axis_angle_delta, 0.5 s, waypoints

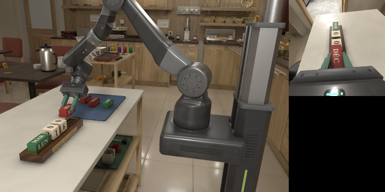R 581 34 99, -1 77 -64, 100 1 0, 33. Base. Camera 86 878 464, 18 -93 -31, -98 -20 2

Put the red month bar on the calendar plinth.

position: 0.0 -0.2 -4.0; rotation: -1.00 -0.03 -0.02 0.7; gripper: 0.0
base: 0.0 0.0 0.0
